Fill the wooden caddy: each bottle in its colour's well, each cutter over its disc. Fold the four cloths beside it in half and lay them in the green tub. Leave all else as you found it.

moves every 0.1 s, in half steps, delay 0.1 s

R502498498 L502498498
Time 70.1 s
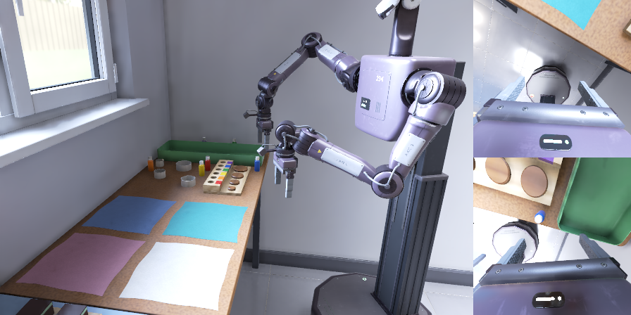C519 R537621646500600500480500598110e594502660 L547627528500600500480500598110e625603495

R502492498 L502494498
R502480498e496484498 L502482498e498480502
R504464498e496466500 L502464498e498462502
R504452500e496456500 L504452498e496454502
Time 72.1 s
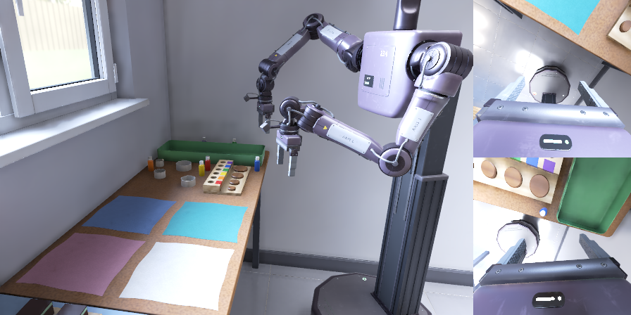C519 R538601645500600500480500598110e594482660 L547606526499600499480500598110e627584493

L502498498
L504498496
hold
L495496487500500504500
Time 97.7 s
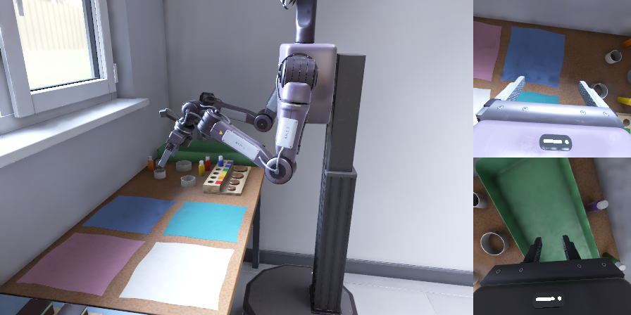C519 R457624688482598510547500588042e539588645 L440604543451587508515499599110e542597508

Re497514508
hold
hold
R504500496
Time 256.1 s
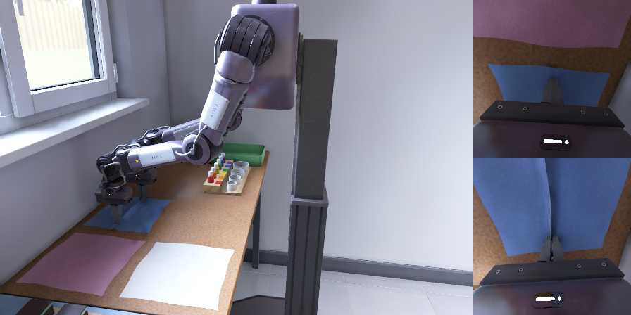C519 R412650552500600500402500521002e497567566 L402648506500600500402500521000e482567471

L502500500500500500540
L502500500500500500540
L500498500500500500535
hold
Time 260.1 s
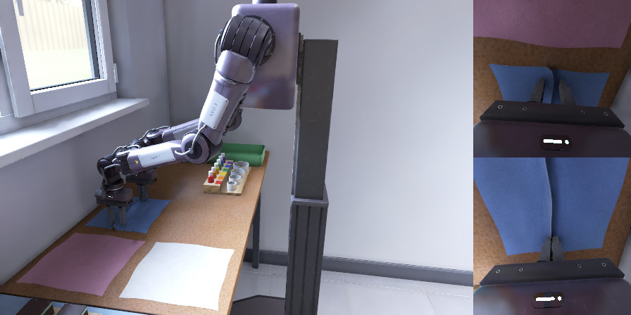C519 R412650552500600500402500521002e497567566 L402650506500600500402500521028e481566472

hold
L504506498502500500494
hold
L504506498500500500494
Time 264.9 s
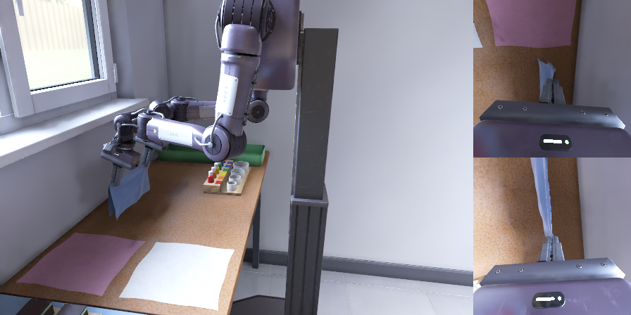C519 R419610549468595496409470529002e523560571 L405610504469595503409470529002e497560455

R539472480497518506500 L507472493500520504500
R541474479498522504500 L505474493500522504500
R541474477498522504500 L507474493500522502500
R541474477498522504500 L509474495500522502500
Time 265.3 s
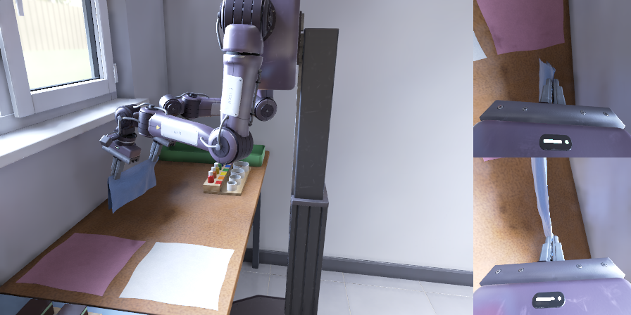C519 R427604544464593500416468543002e531560577 L406604502467594507416468543002e501560453

R541474477498522504500 L511474495500522504500
R539474474498520504500 L509474495500522504500
R533480478498516502500 L506480497500520502500
R524486485500514502500 L504486498500514502500
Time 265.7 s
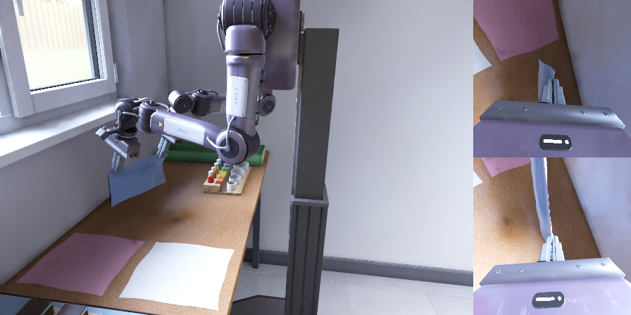C519 R436598539461592504425466556002e531557588 L408598501467594513425466556002e506560454

R515492492 L504492498
R506496497500502500500
L502498498
hold
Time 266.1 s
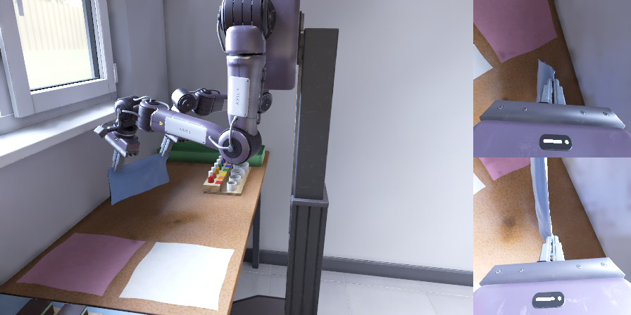C519 R438597538461592506428466560002e528555593 L408597501467593514427466560002e507561456

hold
hold
hold
B501498498
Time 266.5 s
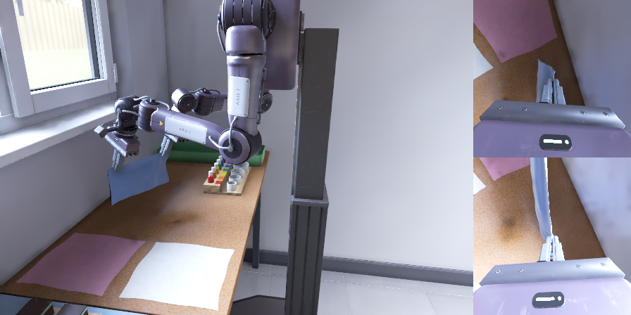C519 R438597537461592506428466560002e528555593 L408597501467593514427466560002e507561456

L502498498500502500500 B503493490
B506486479
B509478468
B512471457
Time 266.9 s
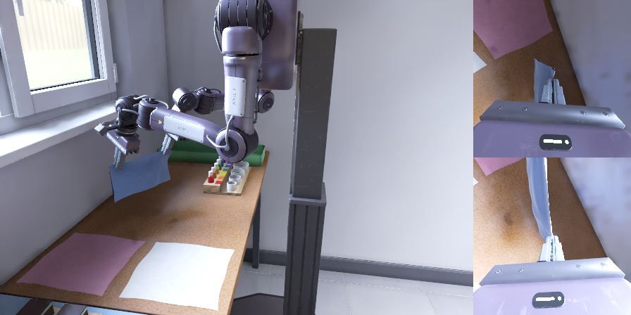C519 R439597545461592508430465563002e530555596 L407597510468593516431465563002e505561460

B514464448
B516459440
B517455433
B518451428
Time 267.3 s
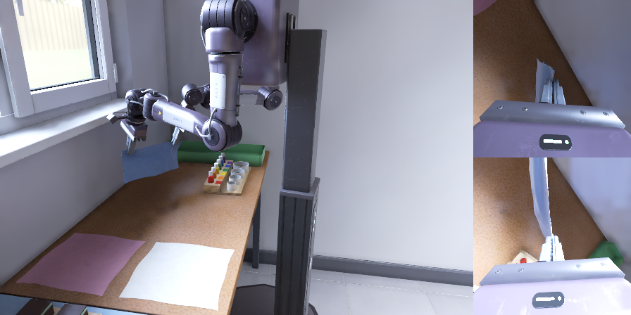C519 R443597580463592514442466574002e541556612 L406597550471594521442466574002e495561482

B519449425
B519448424
B519448424
B519450427
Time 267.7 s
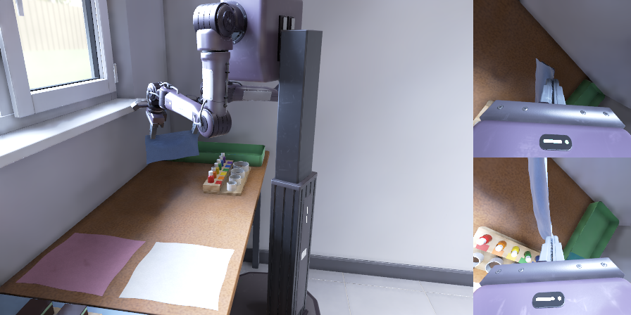C519 R456597618467592521458466584002e561555632 L414597597476594526458466584002e487561515

L502498498500500502500 B518453430
B516456435
B515461443
B513467452
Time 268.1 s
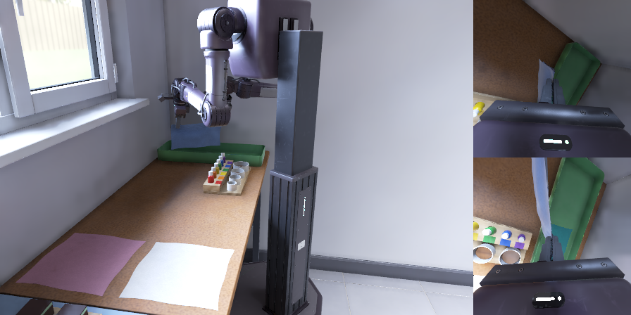C519 R482597659472592528479466592002e585555647 L436597649482594531480466592002e486561548

B511474461
B508481471
B505489483
hold
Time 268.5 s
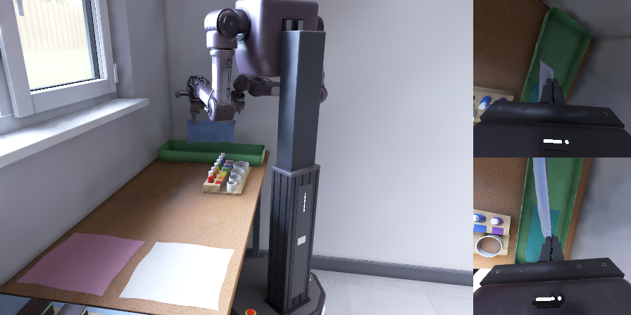C519 R497597675476592531489466593002e599555653 L450597670486594532490466594002e489561567

hold
hold
hold
hold
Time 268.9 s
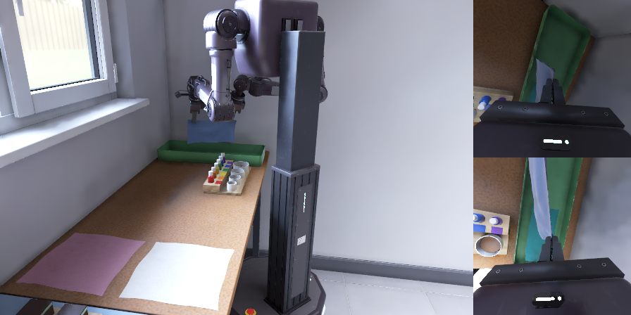C519 R497597675476592531489466593002e600555653 L450597670486593533490466593002e490561568

hold
hold
L500498496
hold
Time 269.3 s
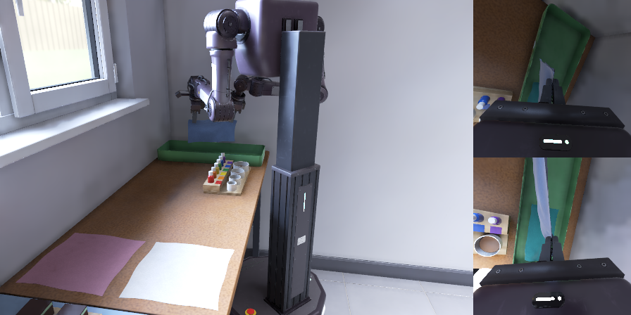C519 R497597676476592531490466593002e600555653 L450597671486593533490466593002e490561569

hold
hold
hold
hold
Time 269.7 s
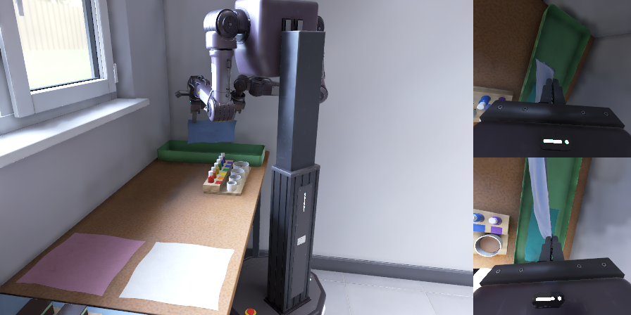C519 R497597675476592531490466593002e600555653 L450597670486593533490466593002e490561568

hold
hold
hold
hold
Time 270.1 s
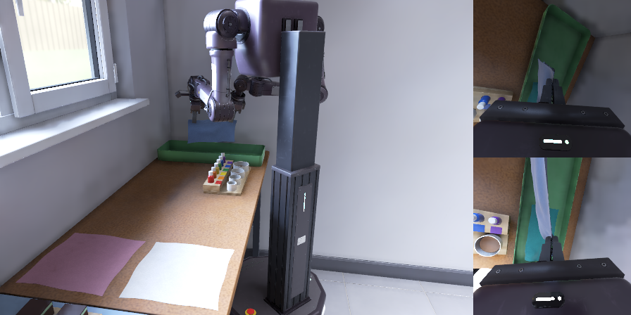C519 R497597675476592531490466593002e600555653 L450597670486593533490466593002e490561568

hold
hold
hold
hold
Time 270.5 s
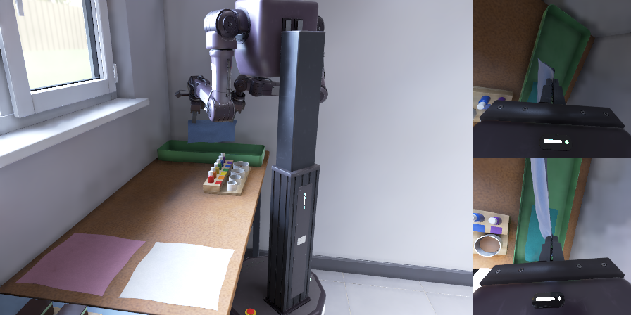C519 R497597675476592531490466593002e600555653 L450597670486593533490466593002e490561568

hold
hold
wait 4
R491500507498502500500 L491498511
R480500516498504502500 L479500526500504502500
